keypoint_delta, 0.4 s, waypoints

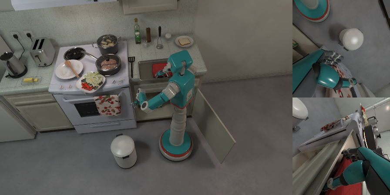R 61 1419 1347, -4 98 20, -100 -3 -6, 63, tips 9 -8 81, 13 69 82, 2 70 83, -8 70 80, -18 68 68. L -202 1497 1076, -86 34 -38, -35 -93 -6, 44, tips 10 -4 82, 14 -58 82, 3 -58 83, -8 -58 80, -18 -60 72. Camera 2346, -4 79 61, 100 5 0

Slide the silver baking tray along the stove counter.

R502500484499500497499500497t502499500i501500500m500500500r500500500l500500500 L500500500501504500498496500t500500500m500500500r500499500l500500501
